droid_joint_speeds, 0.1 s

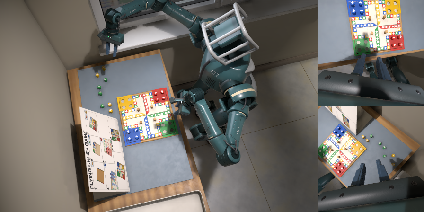R joints 121 40 -100 66 -62 84 -22, 587 -231 302, 29 34 -89, 76 -65 0, 30. L joints 109 55 -76 134 -79 90 56, 349 150 214, 33 -18 -93, -43 -90 2, 29. Torso joints 248. Base. Camera 589 673 1576, -11 -38 -92, -95 31 -2

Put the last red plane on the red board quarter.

done
